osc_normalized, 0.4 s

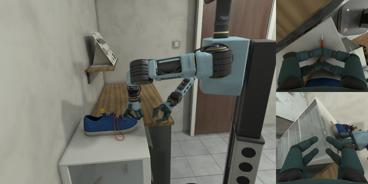R 356 -16 9, 36 88 -31, 63 2 78, 19, tips 19 -18 131, 19 18 131, -19 18 131, -19 -18 131. L 487 46 -3, 1 7 -100, -99 12 0, 0, tips 19 6 109, 19 -6 109, -19 -6 109, -19 6 109. Base. Camera 112 880 500, 36 -88 -33, -93 -36 -5

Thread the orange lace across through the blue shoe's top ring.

[0.000, 0.000, 0.000, 0.000, 0.000, 0.000, 0.66, 0.000, 0.000, 0.000, 0.000, 0.000, 0.000, 0.000, 0.000, 0.000, 0.000, 0.000, 0.000, 0.001, -0.002, 0.010, 0.000, 0.000, 0.000, 1.00, 0.000, -0.014, -0.009, 0.000, 0.018, -0.008, 0.000, 0.023, -0.012, 0.000, -0.008, -0.007, 0.000, 0.000, 0.000]
